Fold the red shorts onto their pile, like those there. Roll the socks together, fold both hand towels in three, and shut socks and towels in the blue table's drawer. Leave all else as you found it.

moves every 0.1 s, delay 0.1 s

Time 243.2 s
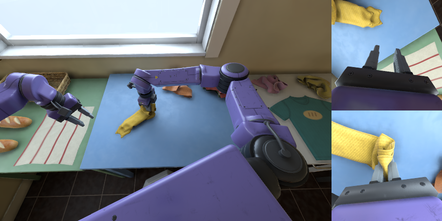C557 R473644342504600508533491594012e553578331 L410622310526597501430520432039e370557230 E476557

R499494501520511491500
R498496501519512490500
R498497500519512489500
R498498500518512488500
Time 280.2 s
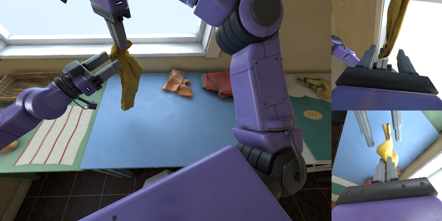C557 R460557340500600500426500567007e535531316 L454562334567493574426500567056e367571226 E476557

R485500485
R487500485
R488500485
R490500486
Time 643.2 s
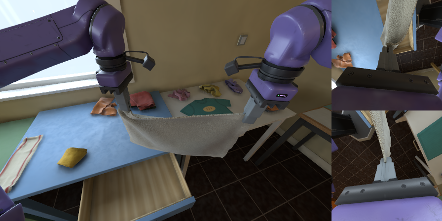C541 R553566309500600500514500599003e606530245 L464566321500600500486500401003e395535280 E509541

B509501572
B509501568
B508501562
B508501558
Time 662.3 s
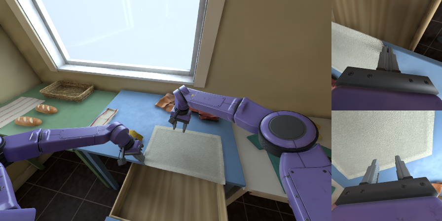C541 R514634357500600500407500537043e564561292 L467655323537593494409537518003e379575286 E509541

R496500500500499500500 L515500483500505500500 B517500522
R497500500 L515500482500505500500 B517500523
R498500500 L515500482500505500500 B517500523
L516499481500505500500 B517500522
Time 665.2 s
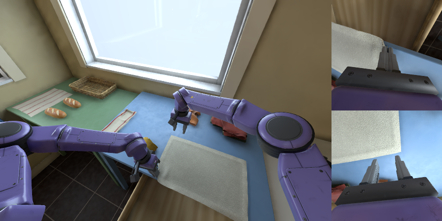C541 R513637357501600500408501540043e563563292 L485655306534593487414537536003e389574296 E509541

R485518503 L498500499499499501500
R486518503500500499500 L498500499
R488519502500500499500 L497499498500499501500
R490518502 L497499498500499501500
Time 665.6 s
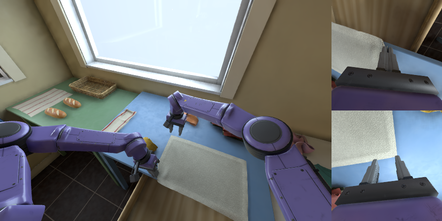C541 R509643358502600499408503540043e556568294 L484655306534593487413536534003e389574295 E509541

R491519501500500499500 L497499498500499501500
R493519502500500499500 L498499498499499501500
R495519501499500498500 L498499498499499501500
R497519501 L498499499499499501500
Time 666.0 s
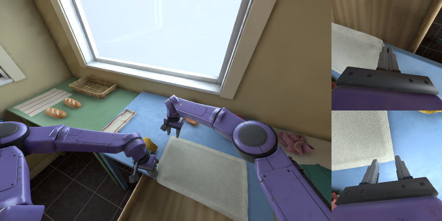C541 R506649359504600498408504540043e552573294 L483655305533593486412536533003e389574295 E509541

R498520500 L498499499500499501500
R500519500 L498500499500499501500
R500518500 L498500499500499501500
R500515500 L498500499
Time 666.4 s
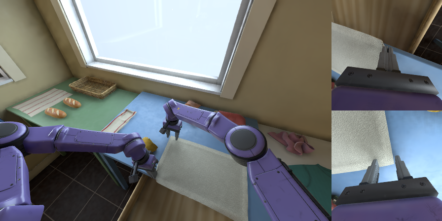C541 R506655359505600498408505540043e550577294 L483655305532594486412535532003e388574295 E509541

R500512500 L498499499500499501500
hold
R500503500
R500503500
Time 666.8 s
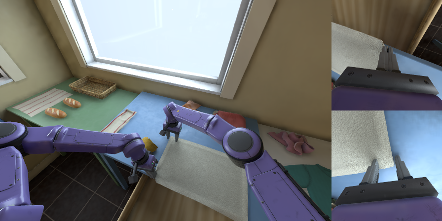C541 R506658359505600498408505540043e549579294 L482654305532594487411534531003e388573295 E509541

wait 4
L501501501
hold
hold
L501500501
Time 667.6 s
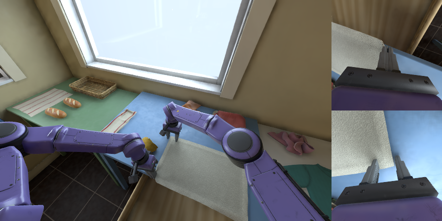C541 R506658359505600498408506540043e549579294 L482654305532594487411534531003e388573295 E509541

hold
hold
R501502499500500500495
R502502499500500500490
R503502499
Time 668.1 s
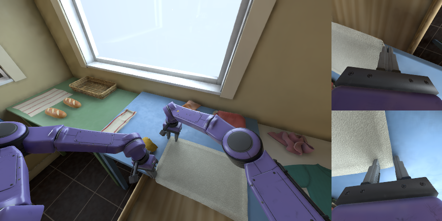C541 R506658359506600498408506540033e549578294 L482654305532594487411534531003e388573295 E509541

R504503499500500501493
R505503498
R505503498500500501495
R505503498
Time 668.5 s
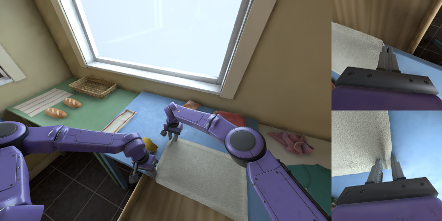C541 R507658358505600498408505540021e551578295 L482654305532594487411534531003e389573295 E509541

R504503498500500500495
R505503498
R505504498500500500494
R505504498
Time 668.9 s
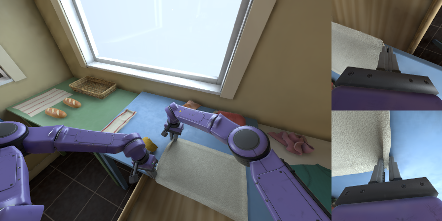C541 R508658358505600498408505540010e553577295 L482654305532594487411534531003e388573295 E509541

R505504498500500500497
R505504498
R505504498
R506504498
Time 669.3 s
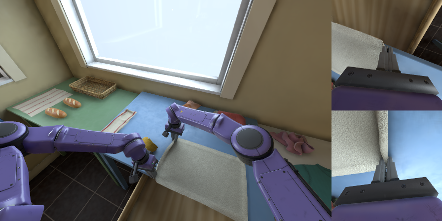C541 R510658357505600499408505540008e555576295 L482654305532594487411534531003e389573295 E509541

R506504498499500500500
hold
hold
hold
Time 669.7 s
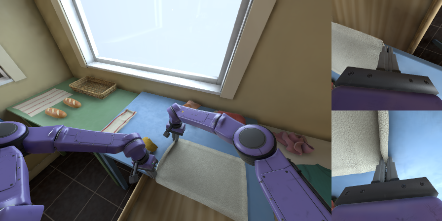C541 R511658357505600498408505540008e556576295 L482654305532594487411534531003e389573295 E509541

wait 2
R503502499 L502498500500500501500
R504499498500500501500 L503495499500499502500
R505495498 L506491498500498502500
R506491497500500502500 L508488497500498503500
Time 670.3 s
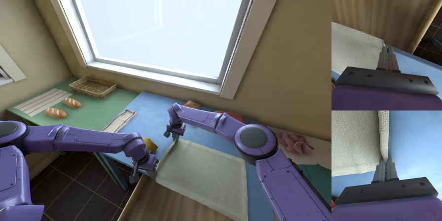C541 R511657356504600498408505540006e558575294 L483653305531594487411533530003e389573295 E509541

R508487497501500502500 L510485496500497504500
R509484496501500502500 L512484495501497505500
R510482496501500502500 L513484494501497505500
R510483495501500502500 L515484493501498505500
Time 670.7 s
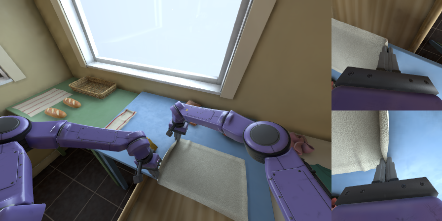C541 R514653355502600499408502540006e563571294 L487648303527596489408529527003e393569298 E509541

R510483495501500502500 L516485493501498505500
R511485495501500503500 L516486493502498505500
R512485495501500503500 L516486492502498505500
R513486494501500504500 L517486492502498505500
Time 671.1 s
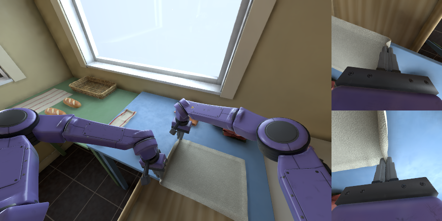C541 R517648354499600501408499540006e569567292 L491644301522597491406524526003e400565301 E509541

R514486494501500504500 L517486492502498505500
R514487494501500504500 L518487493501498505500
R515489493501500504500 L518488493501498505500
R515490493501500504500 L518489492501498505500
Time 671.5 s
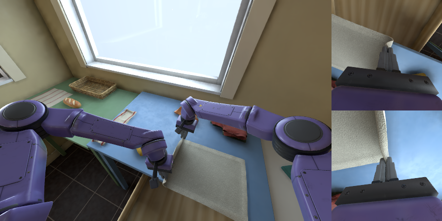C541 R521643352495600502408495540006e577564290 L497640299517598493405518524003e407561304 E509541

R516492493502500504500 L518491492502498505500
R516493493502500504500 L518493491502498505500
R516494493502500505500 L519494492502498505500
R516495493502500505500 L519495491502498505500
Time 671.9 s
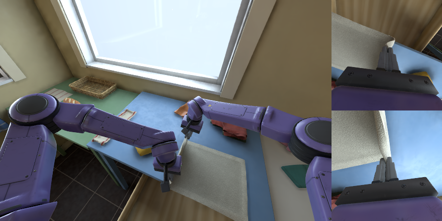C541 R526641350491600504409491539006e583562288 L502637296512599495403513522003e414559306 E509541

R516497493502500505500 L519497492502498505500
R515498493502500504500 L518498492502498505500
R512498494502500504500 L515498493
R509499495501500503500 L511499495501499503500
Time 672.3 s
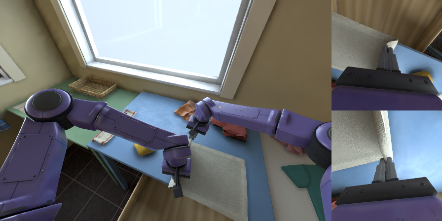C541 R531640348486599506409484539006e592562283 L508636294506600497402507520003e426556308 E509541

L506499497
R503500499
L501500499
hold
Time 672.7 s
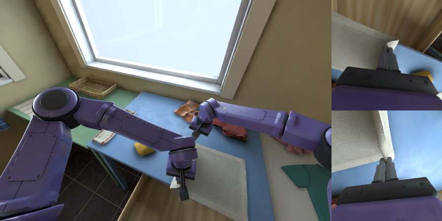C541 R533640347484598507410483539006e594562282 L510636293505600498402505520003e429555308 E509541

hold
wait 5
R502500499500500501500 L502501498
R504501498501500502500 L505502497501500501500
R508502496501500503500 L509503495501500502500
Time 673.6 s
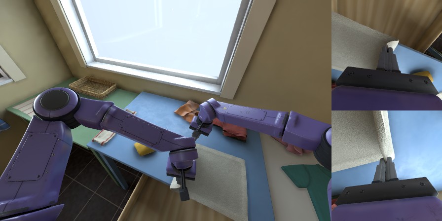C541 R533640347483598507410482539006e595562282 L511636292505600498402505520003e430555308 E509541

R512503495502500503500 L513504494502500503500
R515504494502500504500e517500488 L516506493502500504500
R516505493502500505500e519503487 L518507492502500504500
R517506493502500505500 L518509492501500504500
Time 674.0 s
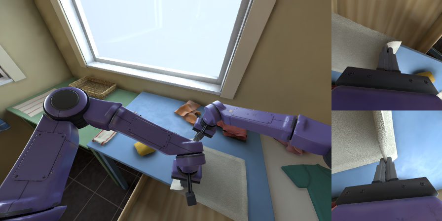C541 R537641345480598509410478539006e598563280 L514638291502600499402502520003e435555308 E509541

R517507492502500505500 L518509492501500504500
R517508493502500505500 L518510492502500504500
R516509493502500505500 L518511492502500504500
R515509493502500505500 L517512492502500504500
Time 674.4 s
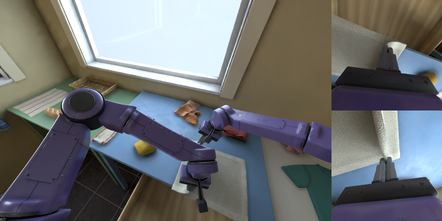C541 R542643343475596511412472538006e605564275 L520641288497600501402497520003e444556308 E509541

R515510493502500505500 L517513492
R515511493502500505500 L516514492501500503500
R515512493502500505500 L516515492502500503500
R515512493502500505500 L516515493502500503500
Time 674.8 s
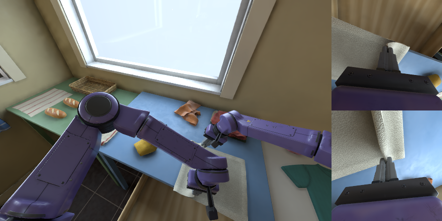C541 R547647341469594513414466537006e612568269 L526645286493600503402493520003e456559307 E509541

R515511494502500505500 L516514493502500503500
R514511493502500505500 L516514493501501503500
R514511494502500504500 L516514493501502503500
R513511494502500504500 L515514493501502503500
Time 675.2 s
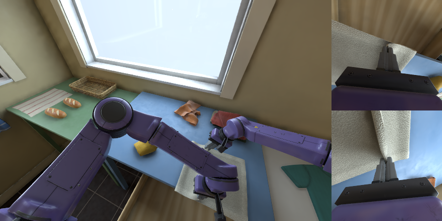C541 R552651339464592515416461536006e616572265 L531650284490599504403489520003e464561304 E509541

R512510495502500504500 L514512493501502502500
R510509495 L511510494501502502500
R508506497501500503500 L508507496
R505504498 L505504498
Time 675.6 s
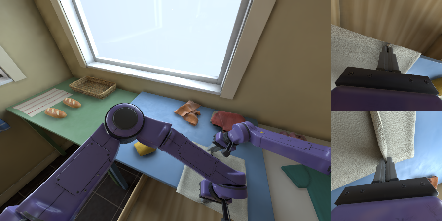C541 R555654337461590517417457536006e618574262 L535653282488599505403487522003e469563303 E509541

L502502499
hold
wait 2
R502500499 L501501500
R504500498500500500506 L502502499500500500510
